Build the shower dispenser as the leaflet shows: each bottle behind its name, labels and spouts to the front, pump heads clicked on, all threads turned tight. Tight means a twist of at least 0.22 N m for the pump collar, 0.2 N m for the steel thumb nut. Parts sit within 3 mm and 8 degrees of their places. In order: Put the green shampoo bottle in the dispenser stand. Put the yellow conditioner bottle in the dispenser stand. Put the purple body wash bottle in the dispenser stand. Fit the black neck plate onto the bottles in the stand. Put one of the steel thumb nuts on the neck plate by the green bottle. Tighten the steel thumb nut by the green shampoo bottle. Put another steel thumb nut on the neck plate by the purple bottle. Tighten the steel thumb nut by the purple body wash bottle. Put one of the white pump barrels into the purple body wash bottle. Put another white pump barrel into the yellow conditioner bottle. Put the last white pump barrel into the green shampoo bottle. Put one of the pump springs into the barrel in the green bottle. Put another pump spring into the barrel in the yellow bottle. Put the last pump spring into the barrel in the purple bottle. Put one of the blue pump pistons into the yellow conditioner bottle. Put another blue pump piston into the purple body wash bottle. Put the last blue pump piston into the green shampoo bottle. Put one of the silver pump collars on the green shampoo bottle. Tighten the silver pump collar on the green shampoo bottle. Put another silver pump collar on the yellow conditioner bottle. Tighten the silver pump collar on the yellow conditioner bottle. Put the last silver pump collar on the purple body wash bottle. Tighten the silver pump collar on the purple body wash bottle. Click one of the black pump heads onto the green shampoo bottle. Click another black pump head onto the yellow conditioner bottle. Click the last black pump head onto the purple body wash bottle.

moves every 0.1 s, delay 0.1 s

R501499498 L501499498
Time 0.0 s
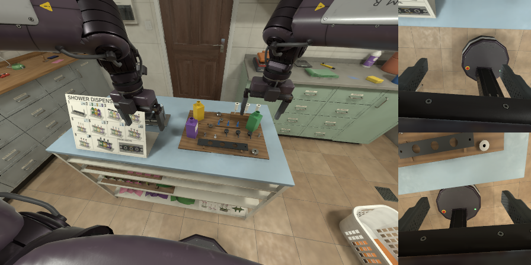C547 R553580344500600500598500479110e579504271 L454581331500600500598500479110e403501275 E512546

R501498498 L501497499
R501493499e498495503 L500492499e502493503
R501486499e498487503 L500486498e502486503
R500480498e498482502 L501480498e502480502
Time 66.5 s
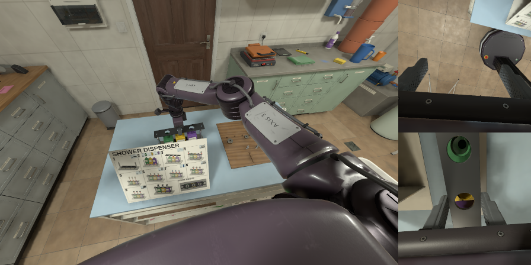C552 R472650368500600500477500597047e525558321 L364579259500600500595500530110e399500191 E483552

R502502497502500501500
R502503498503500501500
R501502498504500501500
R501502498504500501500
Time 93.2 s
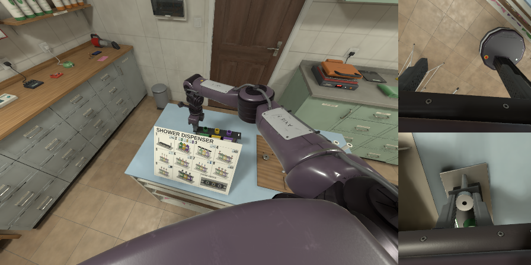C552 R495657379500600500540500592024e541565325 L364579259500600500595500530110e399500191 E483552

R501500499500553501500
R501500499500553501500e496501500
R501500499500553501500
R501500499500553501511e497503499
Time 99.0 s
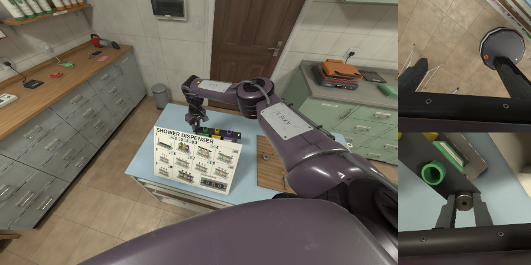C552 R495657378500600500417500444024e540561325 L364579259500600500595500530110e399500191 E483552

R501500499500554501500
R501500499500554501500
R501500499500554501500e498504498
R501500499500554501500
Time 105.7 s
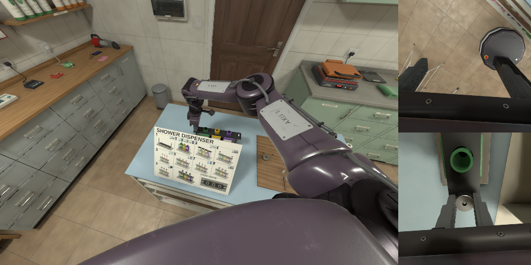C552 R495658378500600500465500406024e540560325 L364580259500600500595500530110e399501191 E483552

R502499499500554501500
R501499499500555501500
R501499499500554501500
R501499499500554501500
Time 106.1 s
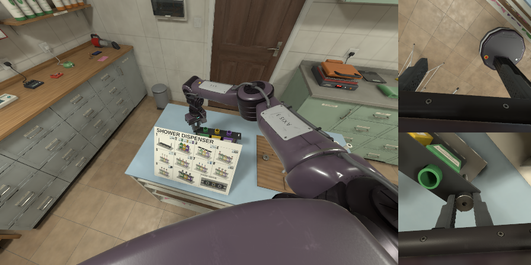C552 R495658378500600500411500454024e540564325 L364580259500600500595500530110e399501191 E483552

R501499498500554501500
R501499498500554501500e497506500
R501499498500555501500
R501499499500554501500e496501499
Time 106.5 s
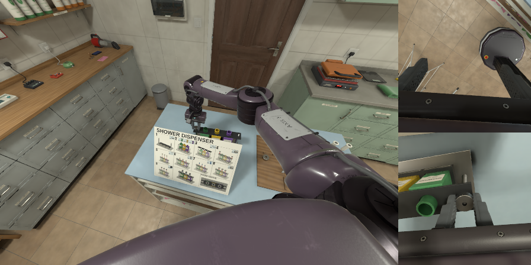C552 R495658378500600500410500544024e541567324 L364579259500600500595500530110e399500191 E483552

R501499499500554501500
R501499499500554501500e495501499
R501499499500555501500e497500499
R501499499500555501500
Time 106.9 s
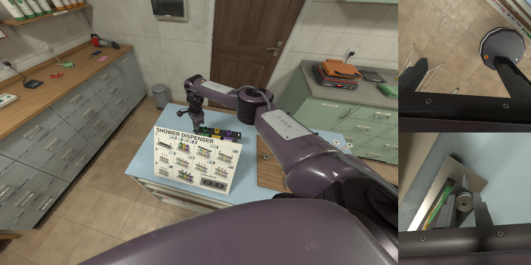C552 R495658378500600500463500593024e540567324 L364579259500600500595500530110e399500191 E483552

R501499499500554501500
R501499499500554501500
R501499499500554501500
R501499499500555501500
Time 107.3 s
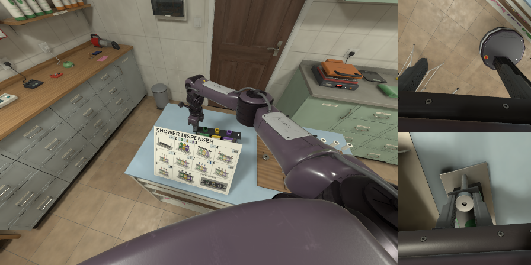C552 R495658378500600500544500590024e540569324 L364579259500600500595500530110e399500191 E483552

R501499499500555501500
R501499499500554501500
R501499499500554501511e494502500
R501499499500555501500
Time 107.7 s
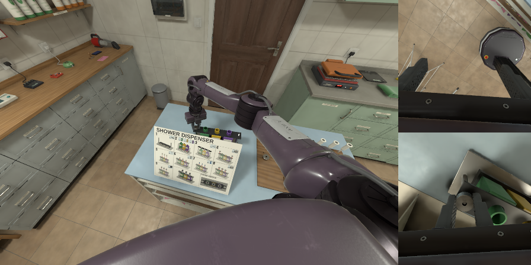C552 R495658378500600500598500517024e540572323 L364579259500600500595500530110e399500191 E483552

R501499499500551501500
R501499499500531500500
R502499499500510500500
hold
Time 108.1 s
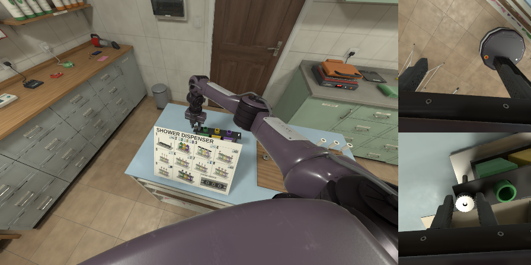C552 R495658378500600500591500459035e540573323 L364579259500600500595500530110e399500191 E483552

hold
hold
hold
hold
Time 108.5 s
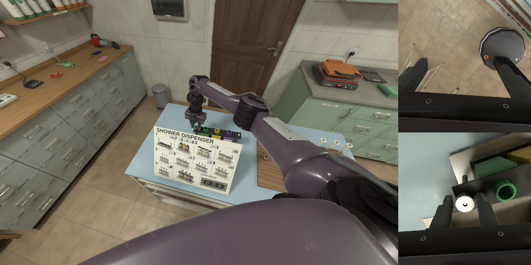C552 R495658379500600500591500459035e540573323 L364579259500600500595500530110e399500191 E483552

R501500498500478500500
R501499498501455500500
R501498498501447500500
R502499498500447500500
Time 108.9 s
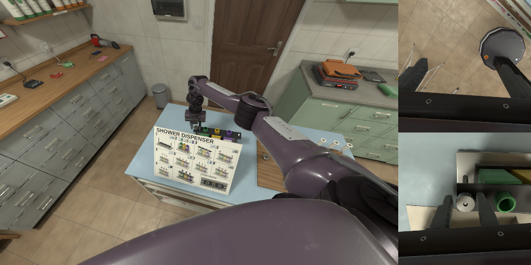C552 R495658378500600501600500502035e541573323 L364579259500600500595500530110e399500191 E483552

R502499499500447500500
R502499499500447500500
R502499498500447500500
R502499498500447500500e495491501
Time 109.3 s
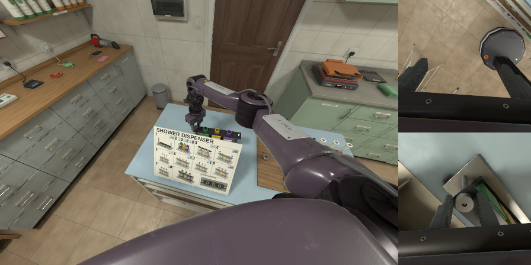C552 R494658378500600500559500581035e540570324 L364579259500600500595500530110e399500191 E483552

R502499499501447500500
R502499498501447500500e496488503
R502499498500447500500
R502499498500447500500
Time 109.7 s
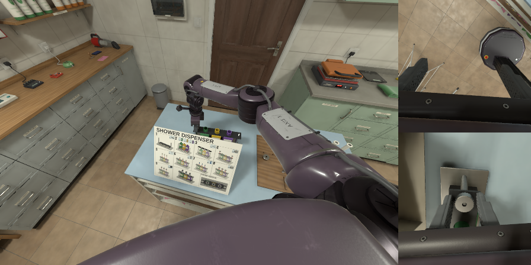C552 R495658378500600500481500598035e541565325 L364579259500600500595500530110e399500191 E483552

R501499498500447500500
R502499499501447500500
R501499499501447500500
R502499499500447500500
